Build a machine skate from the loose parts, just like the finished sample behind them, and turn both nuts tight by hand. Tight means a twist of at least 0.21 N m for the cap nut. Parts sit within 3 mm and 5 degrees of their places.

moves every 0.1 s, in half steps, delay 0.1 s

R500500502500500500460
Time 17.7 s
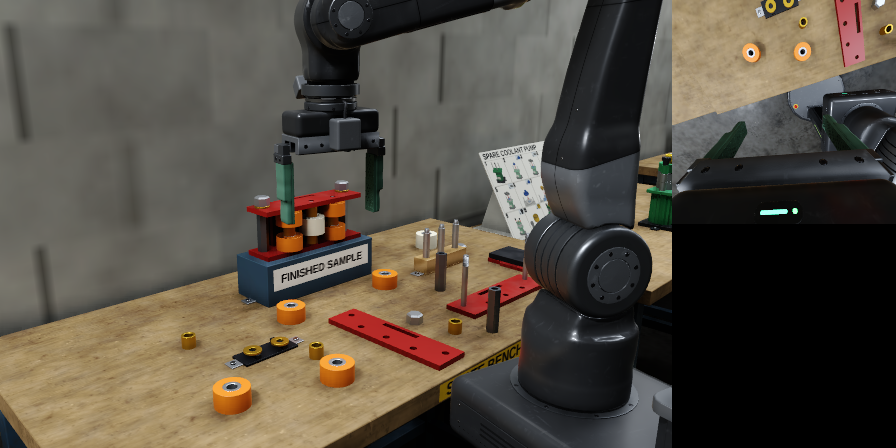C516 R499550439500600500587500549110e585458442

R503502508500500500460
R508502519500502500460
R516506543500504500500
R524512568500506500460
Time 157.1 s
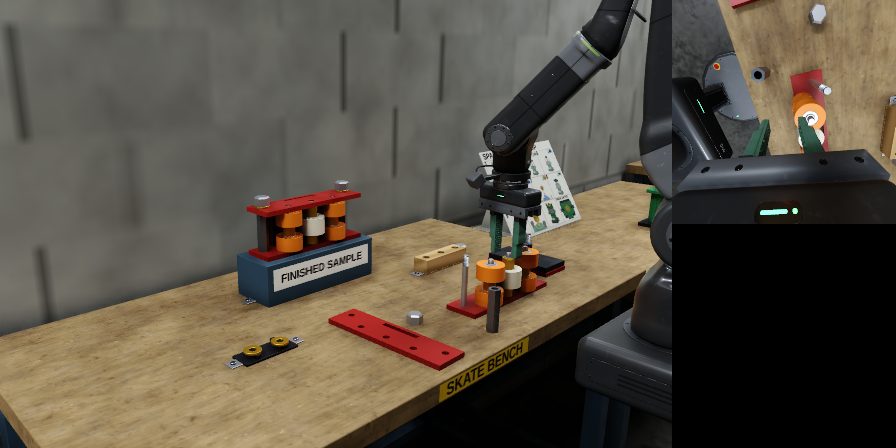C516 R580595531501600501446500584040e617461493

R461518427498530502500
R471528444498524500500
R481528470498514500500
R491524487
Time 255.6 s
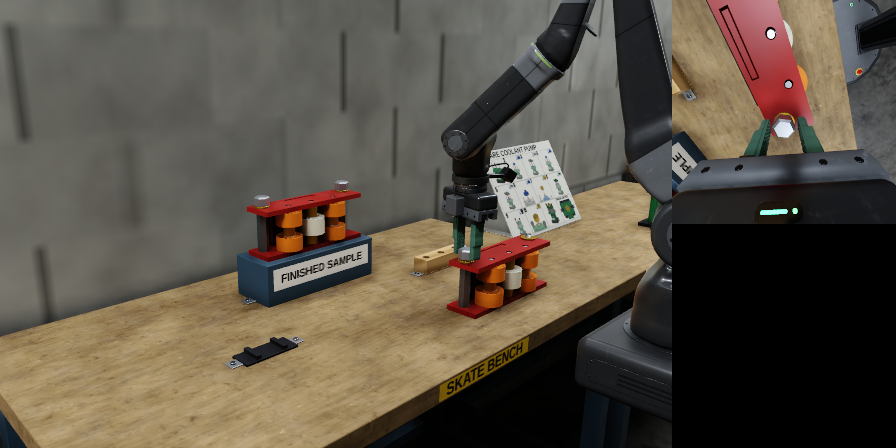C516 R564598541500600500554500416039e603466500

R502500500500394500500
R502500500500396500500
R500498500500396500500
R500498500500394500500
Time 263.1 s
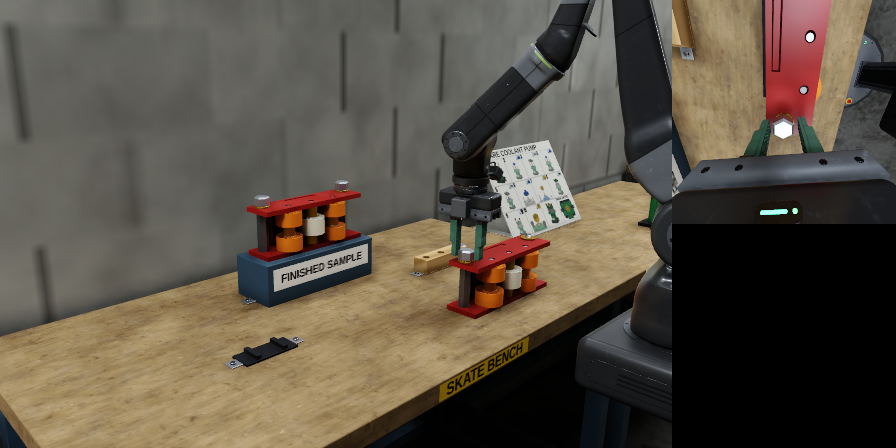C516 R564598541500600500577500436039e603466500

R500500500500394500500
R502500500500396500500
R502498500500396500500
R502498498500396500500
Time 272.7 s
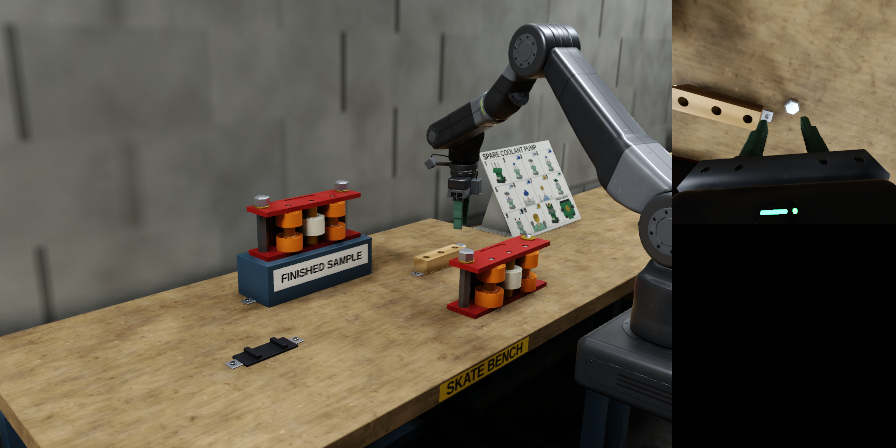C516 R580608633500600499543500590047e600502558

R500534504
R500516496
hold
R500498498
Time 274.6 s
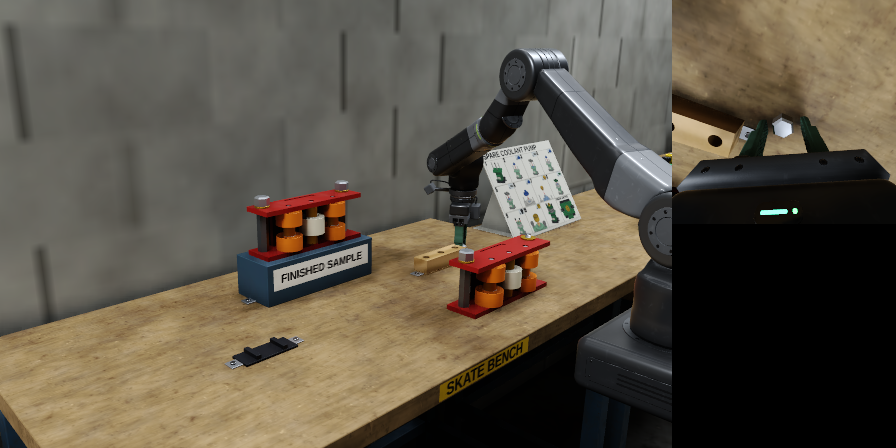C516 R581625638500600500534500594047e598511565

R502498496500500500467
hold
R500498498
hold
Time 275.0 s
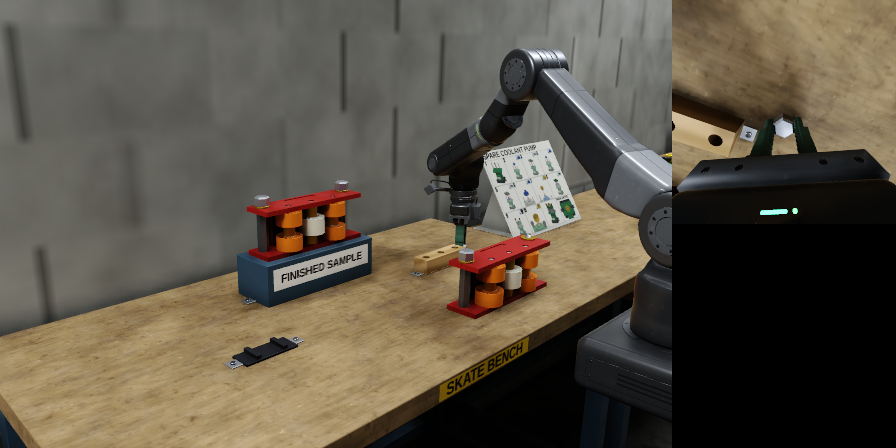C516 R581625637500600500534501594028e598511565

hold
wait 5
R500496496
hold
hold
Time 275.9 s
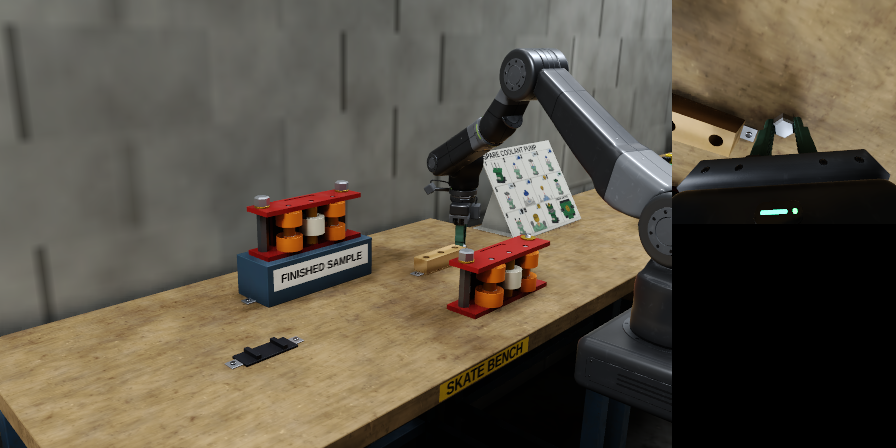C516 R581625637500600500534501594028e598511565

R500498498
hold
R500496498
R502486496500498500500
R503472490502494500500
R510456475502480500500
R516444458500464500500
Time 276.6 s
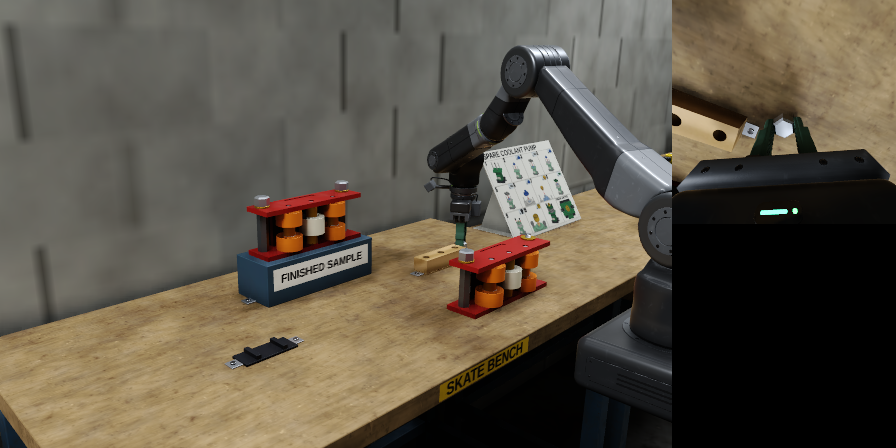C516 R581623637500600500532500595028e599509563

R525444442500446500500
R530450427500434498500
R531456421500428498500
R533460419498426500500
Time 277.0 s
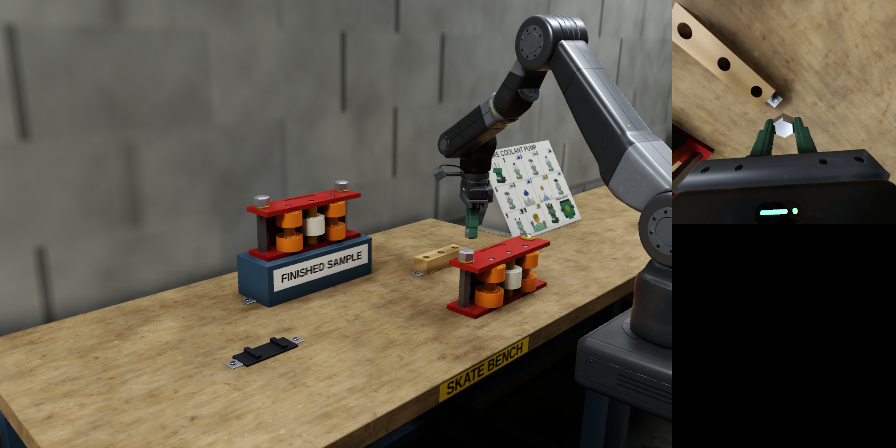C516 R586611625500600500493500600028e603495553

R535460419498426500500
R535460421500426500500
R533460421500426498500
R533460421500426498500
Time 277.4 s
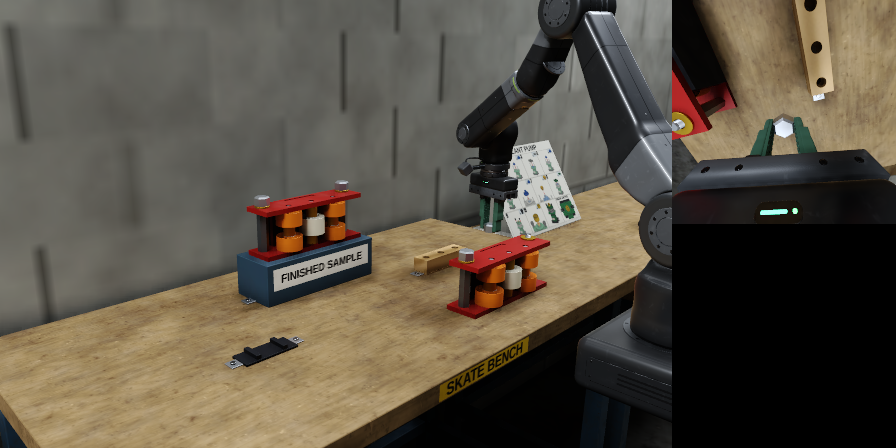C516 R594603607499600500441500580028e609481540

R533464419500426500500
R533468421500428500500
R532474425498432500500
R528484433498438500500
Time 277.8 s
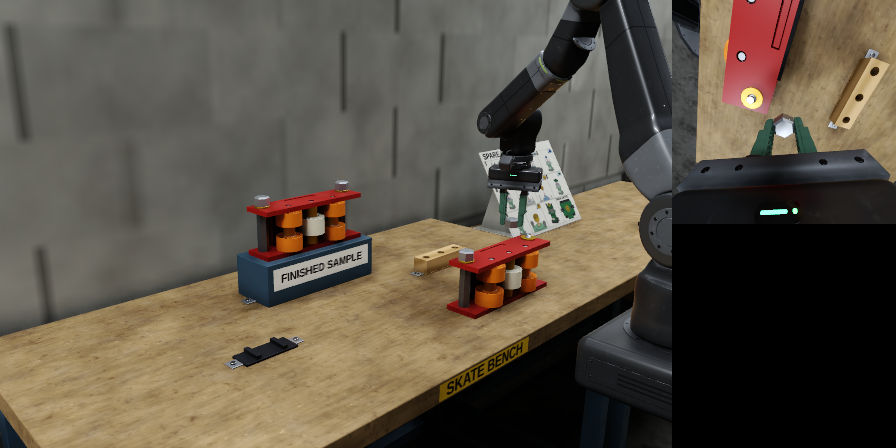C516 R601595590500600501407500536028e615471526

R520492452500454500500
R511496469500472498500
R505500486500488498500
R502500496
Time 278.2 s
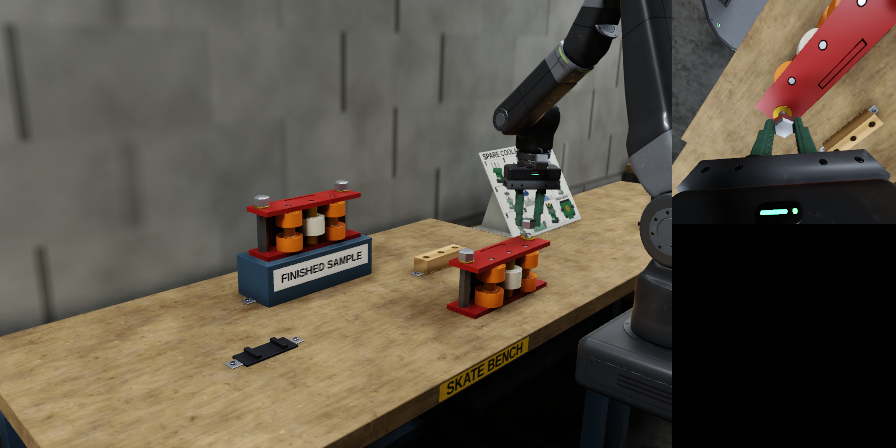C516 R605593579500600500400500501028e619466517

hold
hold
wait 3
R502500498
hold
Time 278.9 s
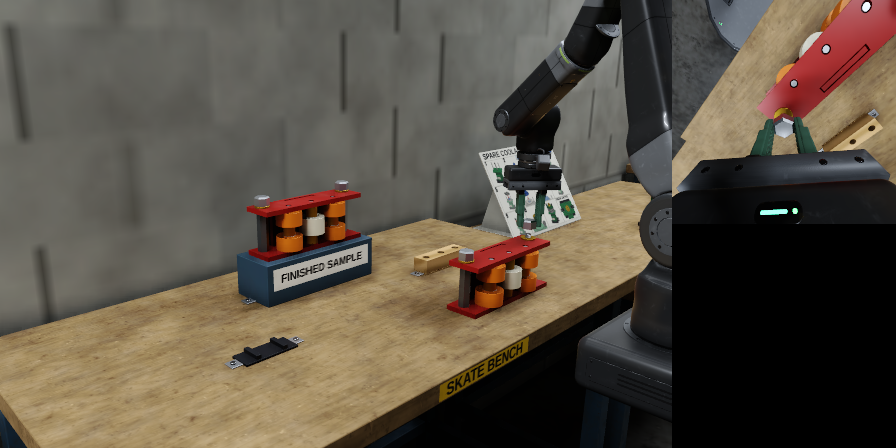C516 R606593579500600500400500500028e619466517

hold
hold
R500502500
R500506500
R500512498
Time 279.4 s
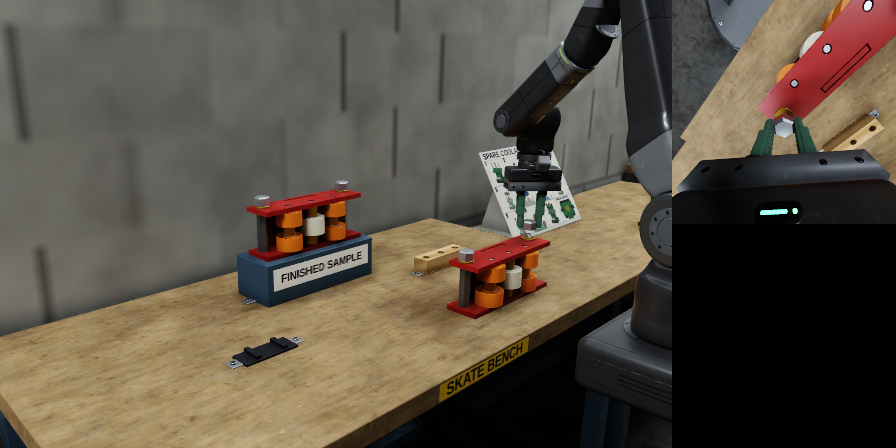C516 R606594579500600500400500500028e619466518

R502514498
R502510498
R500504498
hold
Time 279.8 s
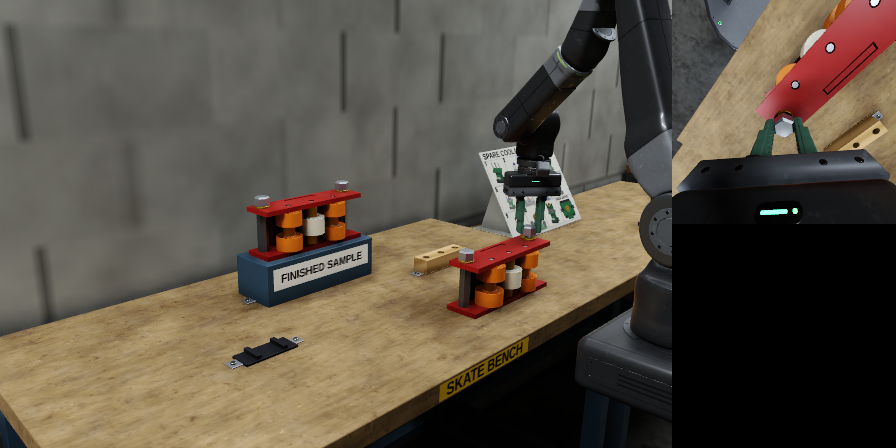C516 R606596579500600500400500500028e618467520

hold
R500502500500542502500
R500502500500586502500
R500502500500604500500
R500502500500606500500
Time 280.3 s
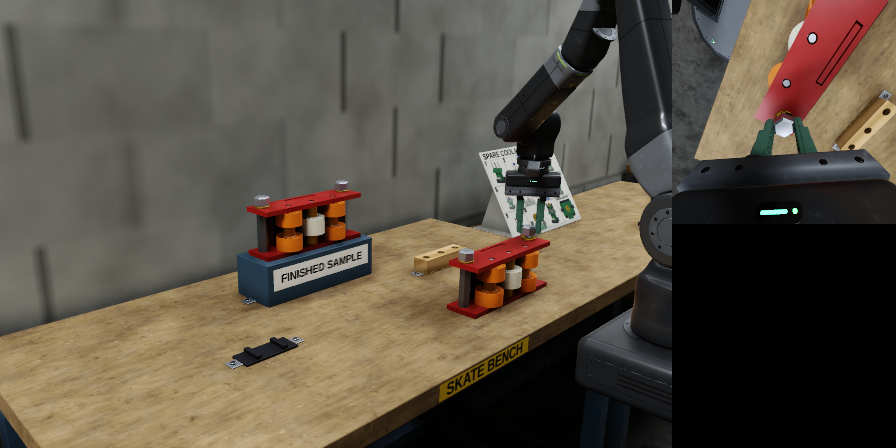C516 R606596579500600500405500531028e618467520

R500502500500604500500
R500502500500604500500
R500502500500604500500
R500502500500606500500
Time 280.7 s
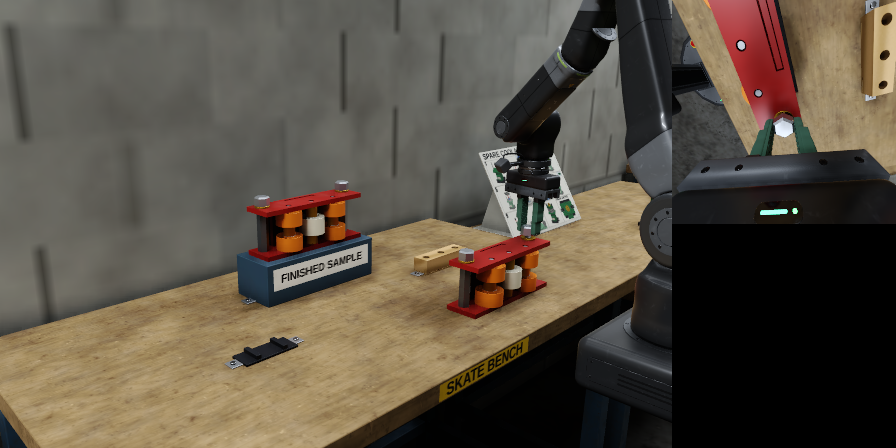C516 R606597579500600500456500590028e618468520

R500502500500606500500
R500502500500604500500
R500502500500604500500
R500502500500604500500
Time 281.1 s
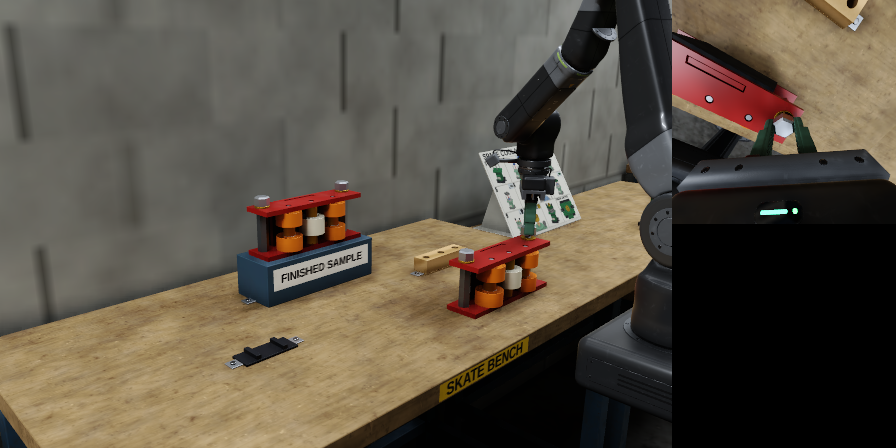C516 R606597579500600500524500597028e618468520

R500502500500606500500
R500502500500606500500
R500502500500604500500
R500502500500604500500
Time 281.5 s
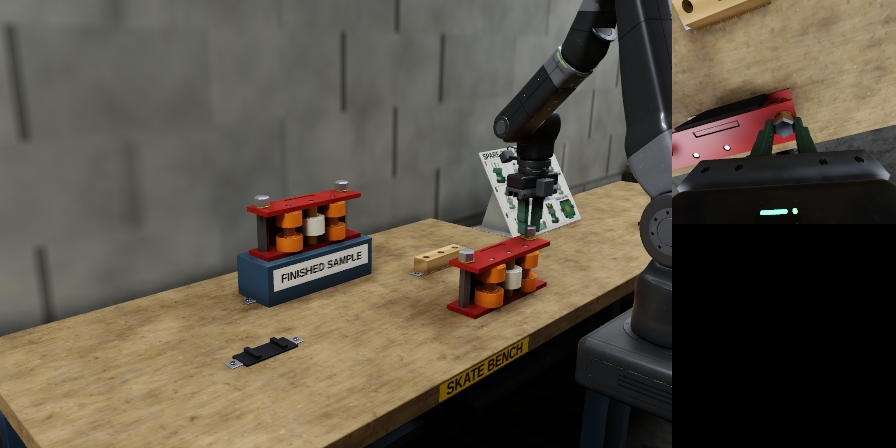C516 R606597579500600500591500543028e618468520

R500502500500606500500
R500502500500606500500
R500502500500604500500
R500502500500604500500
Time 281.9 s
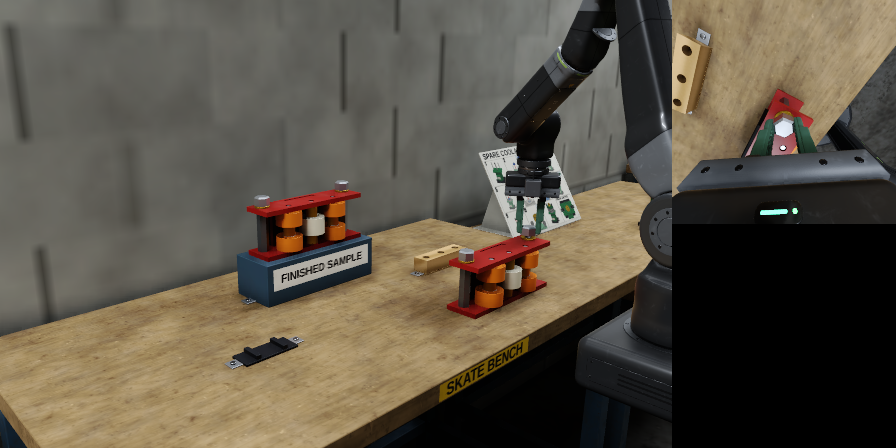C516 R606597579500600500594500465028e618468520

R502502500500604500500
R502502500500604500500
R502502500500606500500
R500502500500606500500
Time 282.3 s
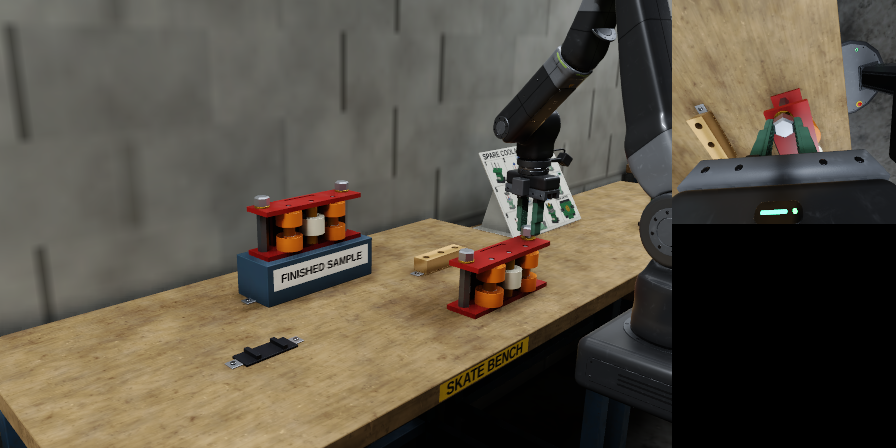C516 R606597579500600500542500409028e618468520

R500502500500604500500
R500502500500604500500
R502502500500606500500
R502502500500598500500
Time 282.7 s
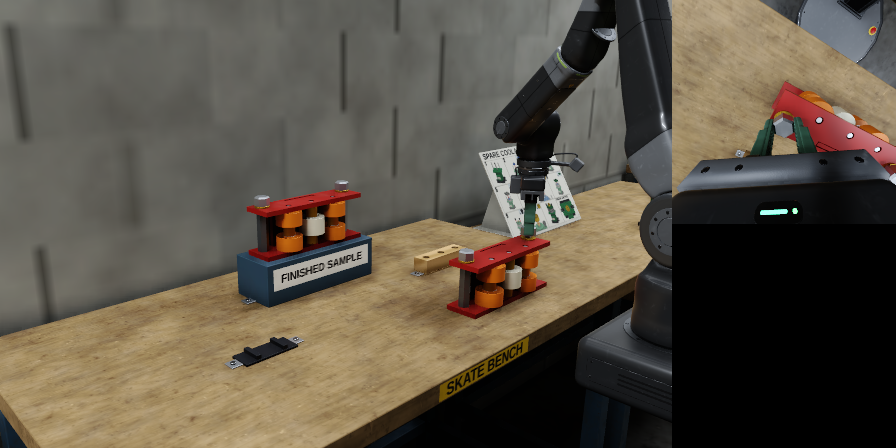C516 R606597579500600500474500404028e618468520

R502500500500560500500
R500500500500522500500
hold
hold
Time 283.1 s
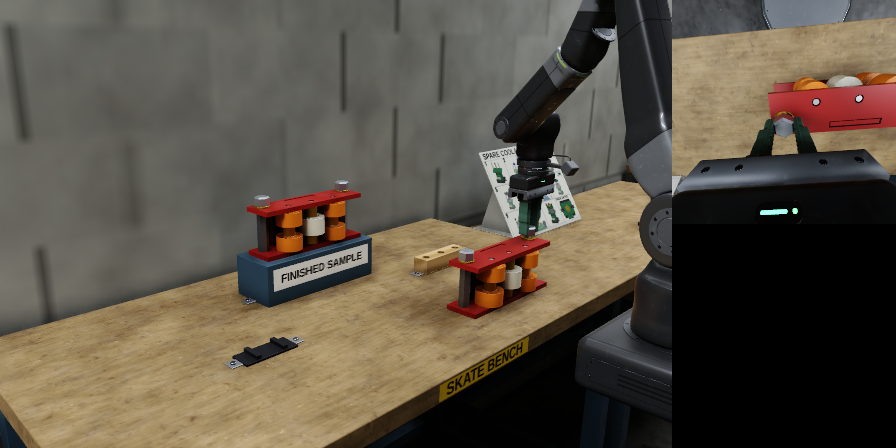C516 R606597579500600500426500433028e618468520

R502502500500500500511
hold
hold
hold
R500498498500492500500
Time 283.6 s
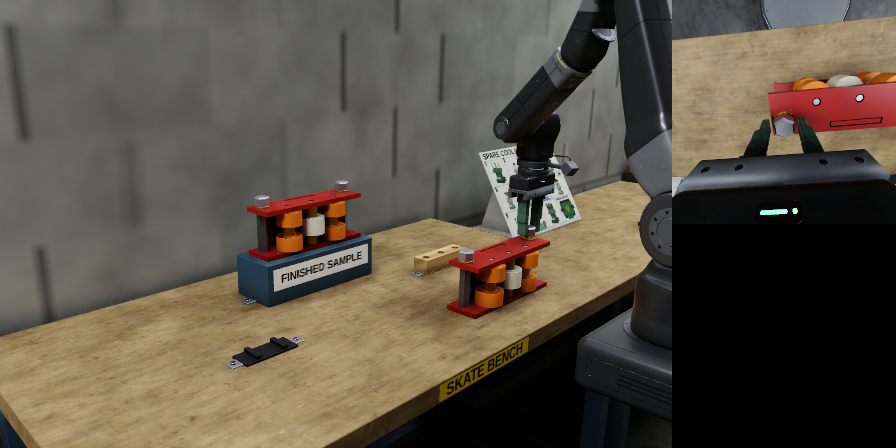C516 R606597579500600500426500433039e618468520

R500498496500456500500
R500498498500416500500
R500500498500398500500
R500500498500396500500
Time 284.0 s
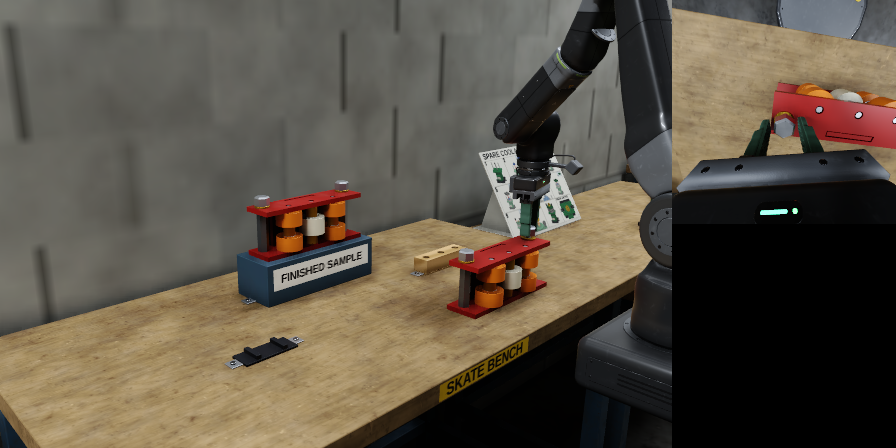C516 R606597579500600500443500418039e618468520

R500498498500394500500
R502498498500394500500
R502500498500396500500
R500500498500396500500
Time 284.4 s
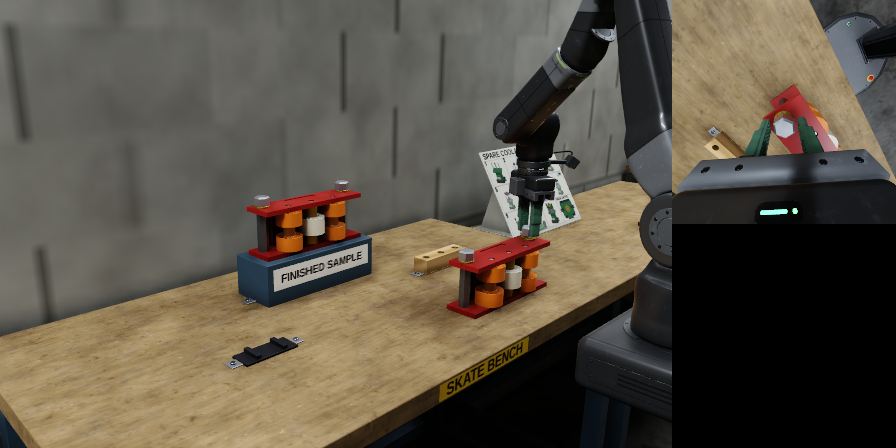C516 R606597579501600500530500405039e618468520

R500498498500394500500
R500498498500394500500
R502498500500396500500
R502500500500396500500
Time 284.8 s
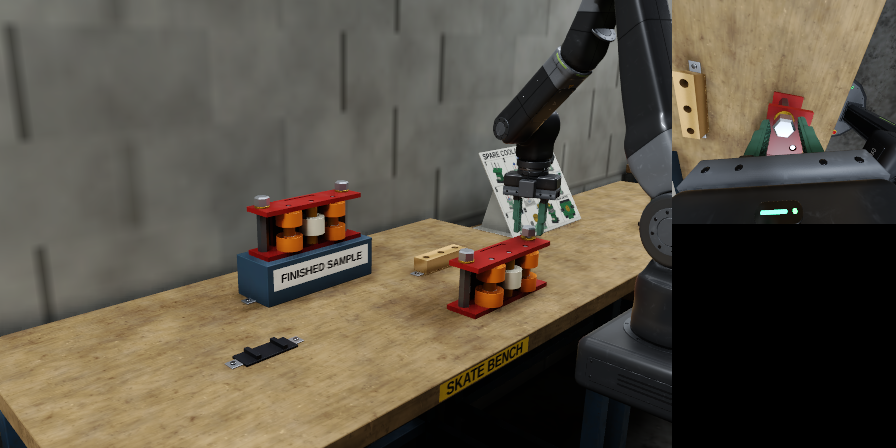C516 R606597579500600500585500447039e618468520

R500500498500396500500
R500498498500394500500
R500498498500394500500
R500500498500396500500
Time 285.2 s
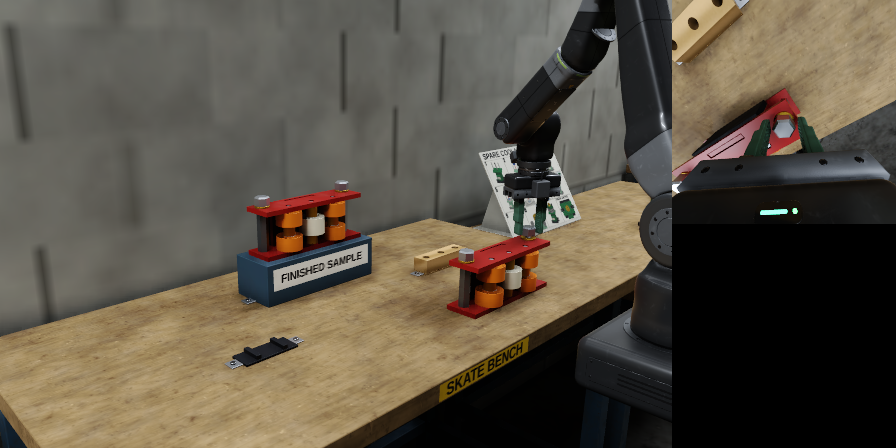C516 R606597579500600500594500534039e618468520

R500500498500396500500
R502498498500394500500
R502498498500394500500
R500498498500396500500
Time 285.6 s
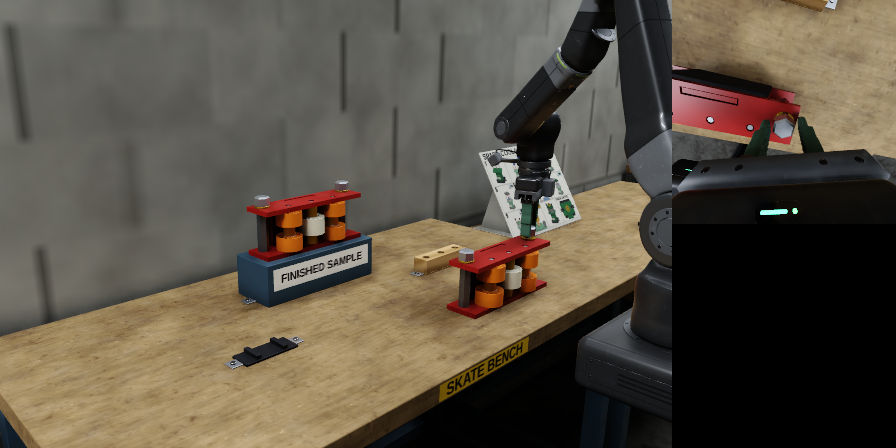C516 R606597579500600500541500591039e618468520

R500500498502396500500
R500500498502394500500
R500498498500394500500
R500498498500396500500
